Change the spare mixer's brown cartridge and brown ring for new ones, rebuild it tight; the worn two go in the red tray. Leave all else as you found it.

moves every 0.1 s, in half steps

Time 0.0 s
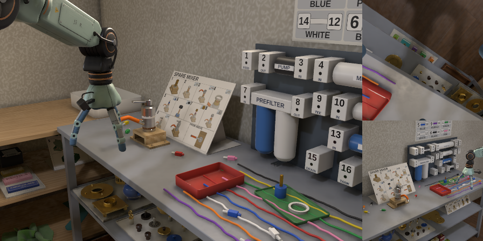C517 R450581482500600499433501574142t500418647i571541647m429541647e421493405

Rt500501500i499500500m501500500
R500498500500508500500t500512500i490494500m510494500
R500494500500520500500
R500490500500532500500t500510499i491495499m509495499
R500486500500542500500t500507499i491495499m509495499
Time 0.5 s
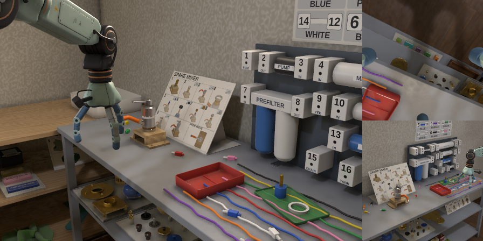C517 R450579482500600499447501585121t500432647i559534647m441534647e421492404

R500486500500546500500t500506500i490495500m510495500
R500486500501546502500t500505500i490494500m510494500
R500488500501540502500t500506500i489494500m511494500
R500490500500530500500t500507500i490494500m510494500
R500494500500518500500t500508500i490494500m510494500
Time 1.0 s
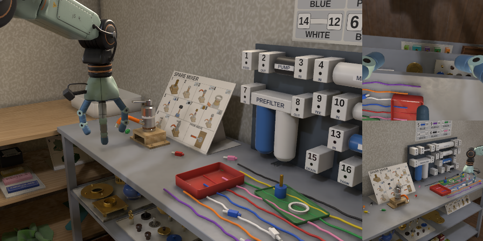C517 R450576482500600500481500598090t500442646i543525647m457525647e421492403

Rt500509500i490494500m510494500
Rt500509500i490494500m510494500
Rt500509500i490494500m510494500
Rt500511500i491495500m509495500
R500498500t500512500i496497500m504497500
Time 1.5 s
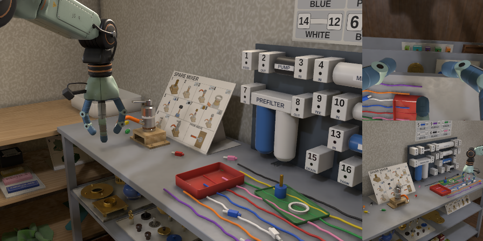C517 R450576482500600500482500598060t500455647i530517647m470517647e421492403

R500490500t500512500i497498500m503498500e499490498
R500476500t500501500i497498499m503498499e497476500
R500462500t500509498i485491495m515491495e497464500
R500452500t500503500i499500500m501500500e496460498
R501450502t500512497i490494496m510494496e496460498
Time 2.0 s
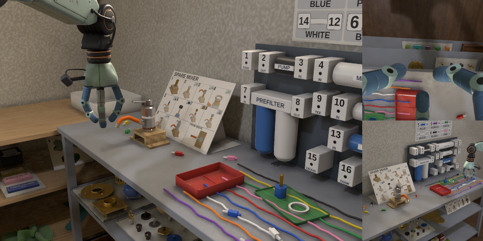C517 R450567482500600500482500598036t500469646i520511644m480511644e420485403

R501456502t500500501i507504502m493504502e497462500
R501460502t500499501e497462500
R500462500e499460498
R500460500e499458498
R501460502e500458500
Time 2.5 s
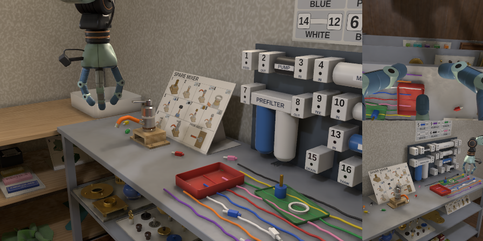C517 R450556482500600500482500598045t500470646i526515646m474515646e420474403

R501460502e500458500
R500460500e499456498
R500466500e500454500
R500480500e500458503
R500494500
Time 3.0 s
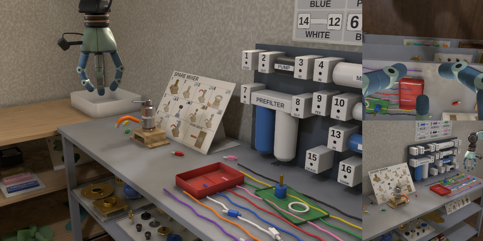C517 R451546482500600500482500598046t500470646i527515646m473515646e420462404

R499500498
hold
hold
hold
hold
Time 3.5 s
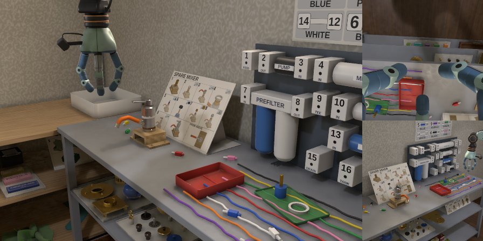C517 R451546482500600500482500598046t500470646i527515646m473515646e420462404

B503503500
B508507500
B513512500
B517516500
B522521500
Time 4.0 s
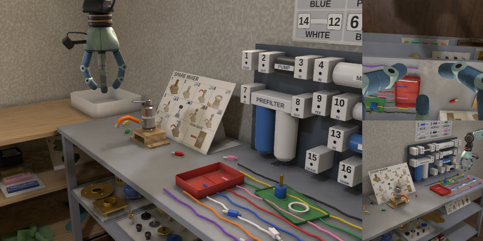C517 R451546489500600500482500598046t500470646i527515646m473515646e420462411

B526524500
B529528500
B532531499
B535533499
B537534500
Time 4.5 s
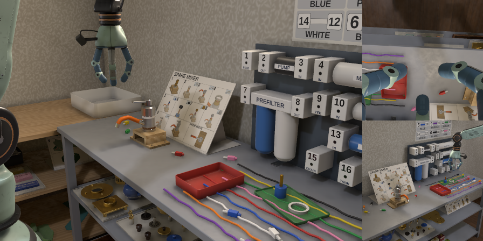C517 R453546515500600500482500598046t500470646i527515646m473515646e422462433

B538536500
B539537500
B539537500
B538536500
B537535499
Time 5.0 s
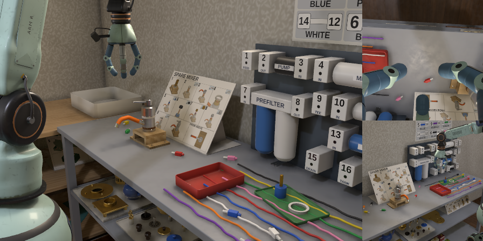C517 R455546542500600500482500598046t500470646i527515646m473515646e424462463

B535533499
B532530500
B530528500
B526524500
B522521500
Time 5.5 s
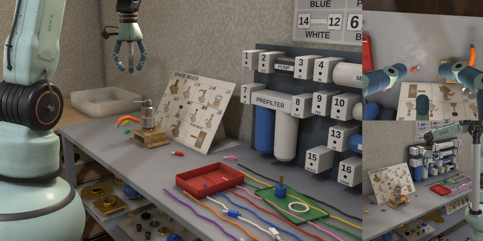C517 R457547567500600500483500598046t500470646i527515646m473515646e426462487

B518517500
B513512500
B508508500
hold
hold
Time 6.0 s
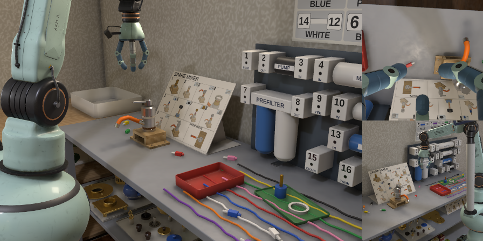C517 R458546574500600500483500598046t500470646i527515646m473515646e427462495

hold
hold
hold
R501482513
R504466529
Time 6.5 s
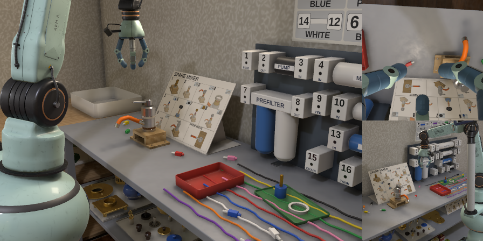C517 R458545575500600500483500598046t500470646i527515646m473515646e427462496

R509476561500502500500
R513500590
R516524609500502500500
R515540614
R516554612501502499500
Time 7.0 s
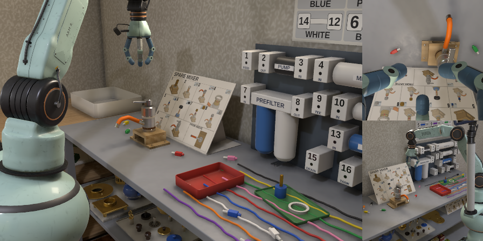C517 R462547602500600499484501599046t500469646i527515646m473515646e433472517

R515564607501504499500
R514576600
R513586590503502500500
R511596576503502500500
R508600557501502499500
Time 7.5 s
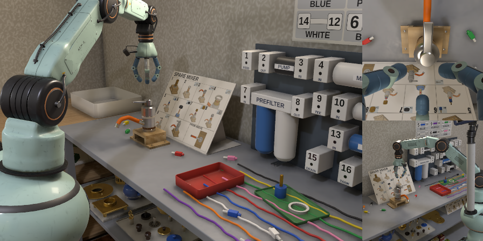C517 R465570626499600499487501599046t500469646i527515646m473515646e438495542

R504586534
R502564514
R500534503
hold
R500500500
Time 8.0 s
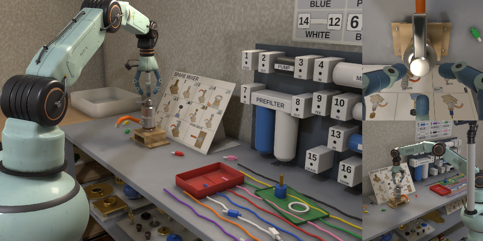C517 R465582629500600500487500599046t500469646i527515646m473515646e439503547

hold
R501504499
R499522493
R496540490
R496542493
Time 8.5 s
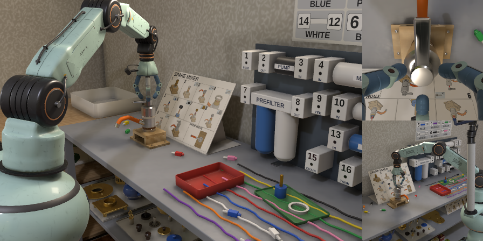C517 R465588627500600500487500599046t500469646i527515646m473515646e439503547

R499534499
R500520500
hold
hold
hold
Rt500506500i496498500m504498500
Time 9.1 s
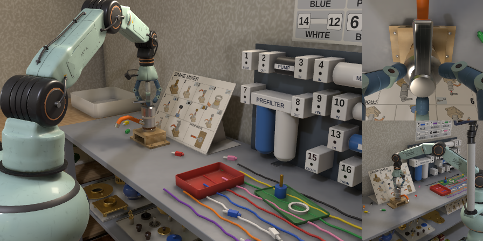C517 R464591627500600500487500599045t500470646i527515646m473515646e440503548

Rt500512500i490495500m510495500
Rt500512500i490494500m510494500
Rt500510500i490494500m510494500
Rt500502499i498499499m502499499
Rt500507496i493496495m508495495
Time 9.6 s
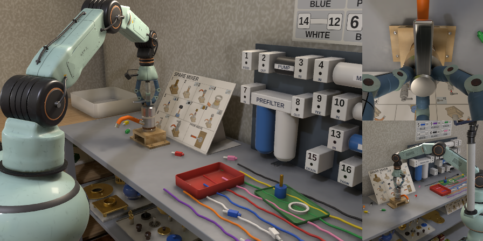C517 R464591627500600500487500599028t500479647i519511647m481511647e440503547

Rt500512493i487492491m514492491
Ri486492492m515491492
R500498500t500512494m513492493
R500494500
R500486500
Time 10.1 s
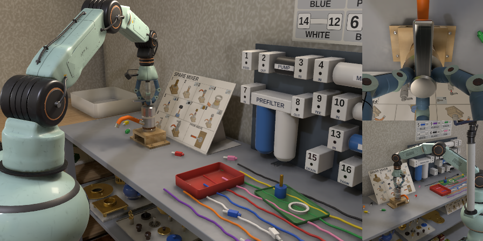C517 R464590627500600500487500599025t500480646i518511645m482511646e440503547

R500468500
R500450500
R496434498502502499500
R489424491502502496500
R470412475502500490500
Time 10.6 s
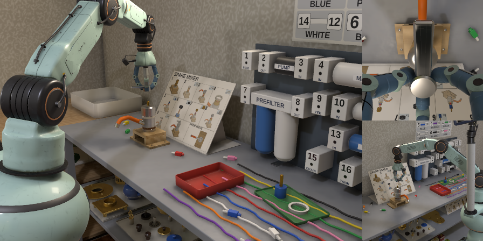C517 R463574626503600501488499599025t500480646i518511645m482511646e438497544

R450408461502500487500
R432416448504500486500
R423434437504500483500
R419454430503500482500
R418478425501500483500i488491494m513491493
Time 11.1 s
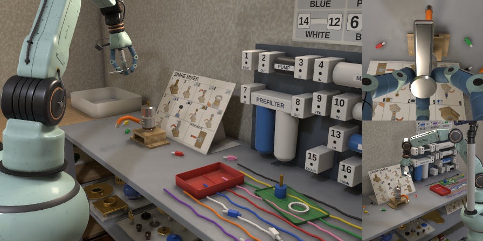C517 R444556609518598505488497599025t500480646i518511645m482511646e426475524

R425508427502500485500
R439538434502500485500
R458570444502500485500
R472594453504500486500
R491608465502500487500
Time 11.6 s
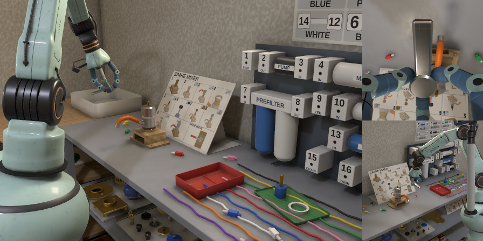C517 R432573593533594509487495599025t500480646i518510646m482511646e419468513

R506616476501500489500
R518618487
R524616494
R531614499
R535612501
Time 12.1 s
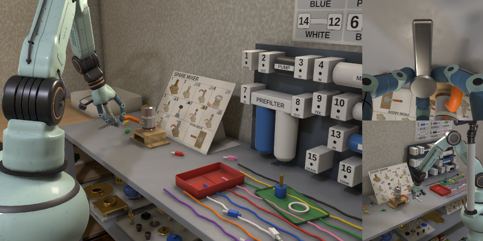C517 R437602591537593509487496599025t500480646i518510646m482511646e420477529

R538610504
R536602508
R531582508
R524554506
R514526504
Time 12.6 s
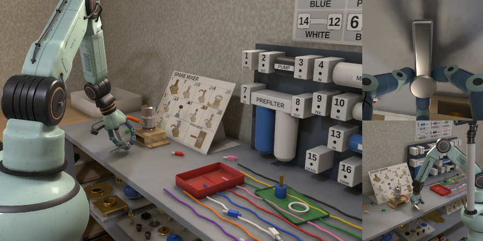C517 R446627592537593509487496599025t500480646i518510646m482511646e425492544

hold
R500500500
hold
R501502502
R507514502500502503500
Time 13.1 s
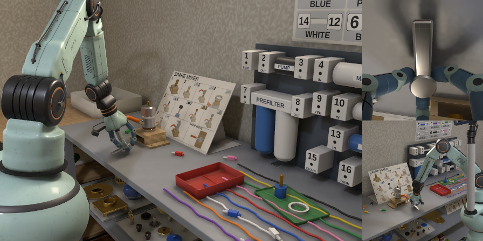C517 R446628593536593509487495599025t500480646i518510646m482511646e425493544

R513524502497504505500
R510518502
R504506502500502503500
hold
R502502499500500500500
hold
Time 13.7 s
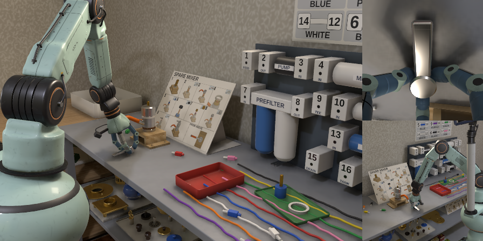C517 R448631593534594507489496599025t500480646i518510645m482511646e427496546

R500502500t500509497i490494496m510493495
Rt500503499i497498499m503497499
Rt500499500i501500500m499501500
Rt500497500i503501500m498502500
Rt500496500i504502500m497502500
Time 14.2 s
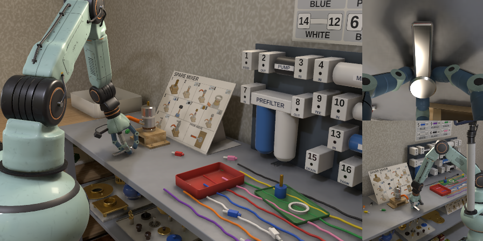C517 R448631593534594507489496599029t500478646i519511645m480512646e427496546

hold
hold
Ri504502501
R500498500i505502501
R493480498
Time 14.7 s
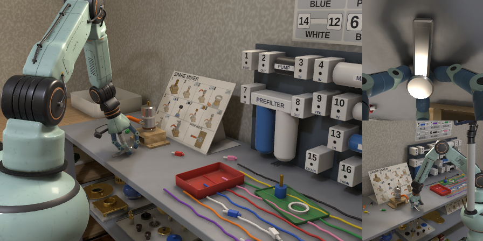C517 R448631593534594507489496599034t500475646i521512645m478513646e427496546

R485460498i504502501
R479442497t500498500i500500501m499500500
R476426497
R474408501t500498500m498501500
R476396506
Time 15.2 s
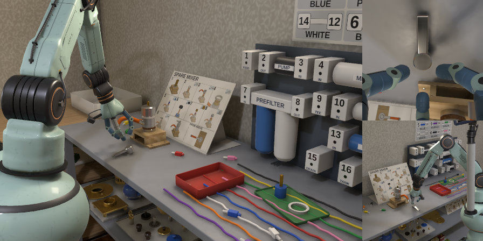C517 R442613592534594508489496599038t500473646i524513646m477513646e423484536

R482392513501508504500i500501500
R493398522504518507500
R504414531506532510500t500499500
R513432536510544515500i501500500
R522446540512548516500
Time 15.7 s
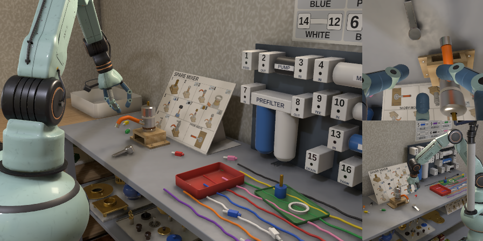C517 R441588599528596506512490599040t500472646i524514646m476514646e423475525

R529456541509548516500
R533468543509548516500
R537478545508550515500
R537486545506550516500
R540492545505550514500
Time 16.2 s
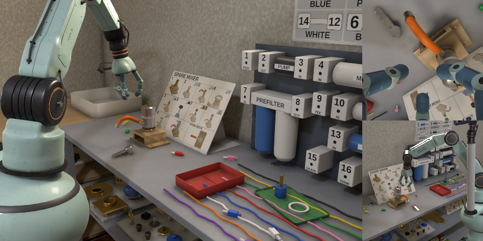C517 R449580611515599503558489581040t500472646i524514646m476514646e428480531

R543498545505550514500
R544504547503550513500
R548512548502550511500
R547518547501546513500
R537524536501536510500
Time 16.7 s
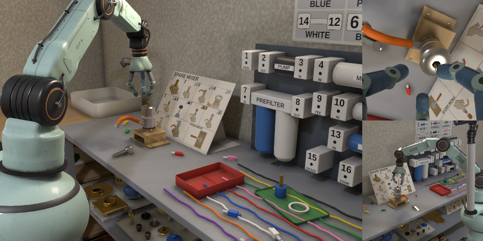C517 R461581623503600500589498545040t500472646i524514646m476514646e437495542

R528526526500526506500
R513516512
R503506503501502501500
hold
R500500500502500499500
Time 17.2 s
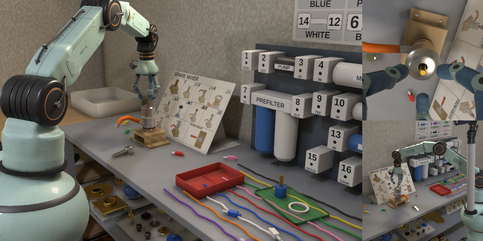C517 R464585627499600500594501534040t500472646i524514646m476514646e439501546

hold
hold
R500522500t500493500i506504500m494503500
R500546500t500484500i514508500m486508500
R501556501
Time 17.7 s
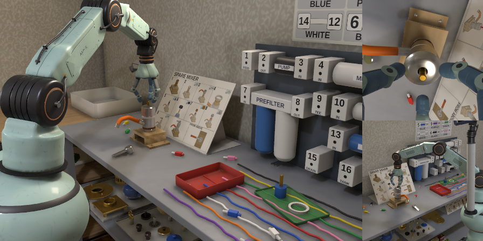C517 R464590627500600500594500534054t500464646i530517647m470517647e440503547

R501554502
R500546500i503502500
R500534500500500500500
R500518500
R500506500
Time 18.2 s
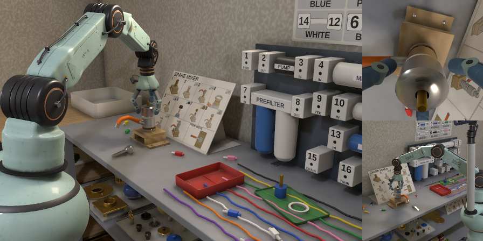C517 R465601627500600500594500534072t500456646i538522647m462522646e440507549

hold
hold
Rt500512500i490494500m510494500
hold
Rt500504500i497498500m503498500
Rt500502499i496497498m504498498
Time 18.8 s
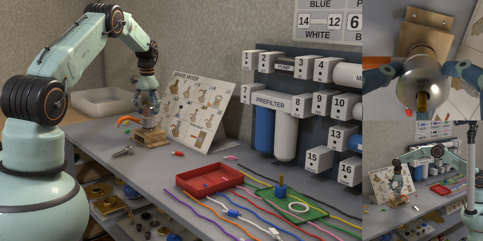C517 R464601627500600500594500534057t500464647i532518647m468518647e440507549

Rt500507497i489494496m511494496
Rt500512496i484491494m516491494
R500498500i485492495m514492496
R500492500
R500478500
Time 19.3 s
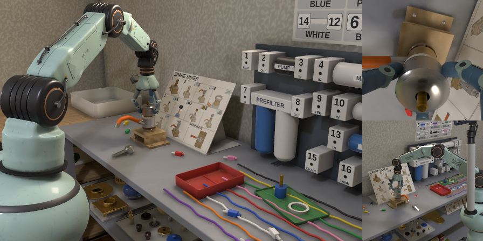C517 R465600627500600500594500534054t500465645i530517646m470517646e440506549

R499460499
R499446499i486491495
R500438500
R500438500
R496444498500502500500
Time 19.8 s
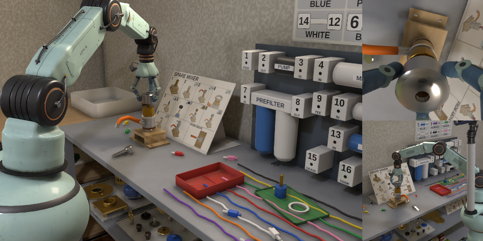C517 R464587627500600501594500534054t500465646i530517646m470517646e439501546

R479454494500508500500
R451468487499516501500
R422484478499526501500
R403504471500536500500
R396526469500542500500
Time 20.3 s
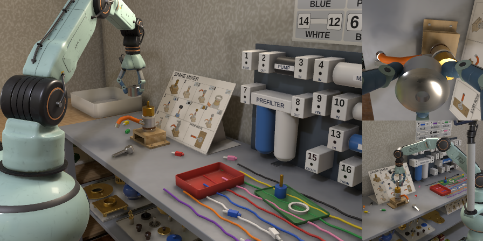C517 R449579622500600500599500515054t500465646i530517646m470517646e432491540

R398546470498548501500
R407564473498550501500
R418580476498550501500
R435592480501550502500
R450602486501550501500
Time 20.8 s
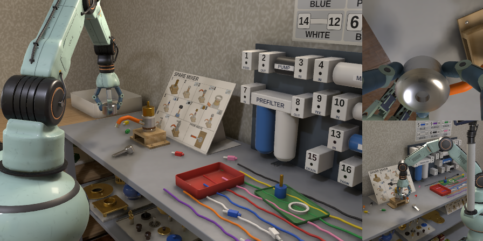C517 R425599615500600500595500468054t500465646i530517646m470517646e423489541

R462606491501544501500
R476610494500540500500
R488594495500530500500
R493570498501518501500m513491495
R499542499501508501500
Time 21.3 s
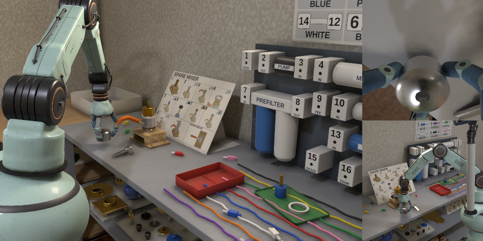C517 R418625613500600500580500440054t500465646i530517646m470517646e421501551

R500518500
hold
hold
hold
R501516501503502500500
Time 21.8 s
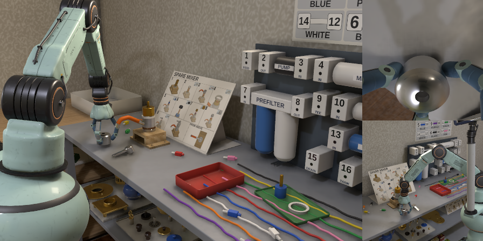C517 R418627613500600500579500439054t500465646i530517646m470517646e421503552

R503530500
R501522499
hold
R500502500
hold
Rt500508498i490493497m510494497
Rt500503499i496498499m503498499
Rt500499500i501501500m499500500
Rt500497500i503502500m498501500
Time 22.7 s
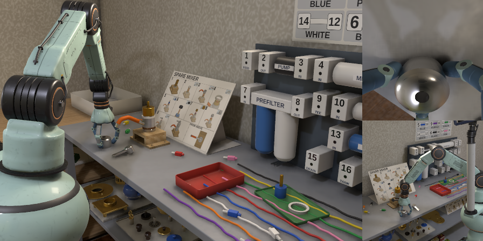C517 R419631613500600501579501438057t500463646i531518646m468518645e421505553

Rt500496500i503502500m497502500
hold
Ri502501500m498502500
Rt500499501i502501501m498502501
R500496500t500498501i502501501
R500478500
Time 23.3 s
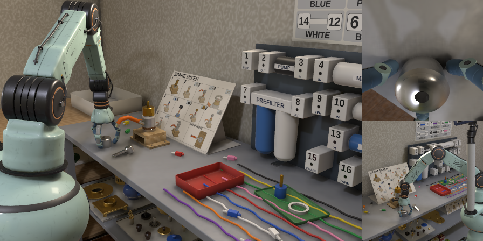C517 R419631613500600501579501438066t500459646i535520646m465520646e421505553

R500458500i501501500
R500446500m499500500
R501436499500506500500
R507418499500516500500
R514400501498526501500
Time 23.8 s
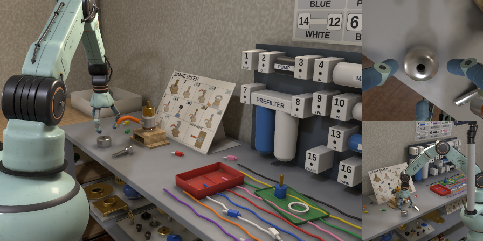C517 R420612613500600502573501432068t500458647i536521646m464521646e421495546

R527390506499534501500
R536390511499540501500
R550394514499544501500
R564400518497546500500
R576414523497546500500
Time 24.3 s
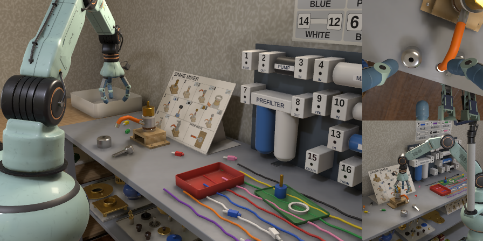C517 R433583617500600501541501409068t500458647i536521646m464521646e425485537

R588428527497548500500
R599446530498546501500
R603468532500542500500
R592500528499536499500
R575530525499528499500
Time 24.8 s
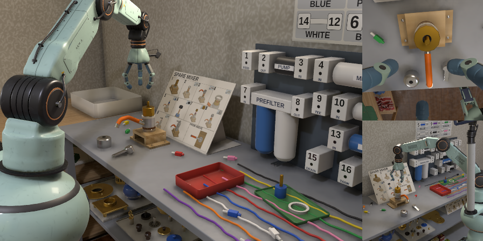C517 R459574625499600500502500400068t500458647i536521646m464521646e435493542

R551556519499524499500
R529570509502520499500
R514570504502512499500
R503560500
R499558501
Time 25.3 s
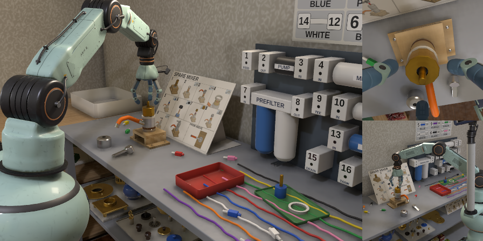C517 R464591627500600500490500401068t500458647i536521646m464521646e440503547

R498554501
R500544500
R502530499
R501518499
R500506500
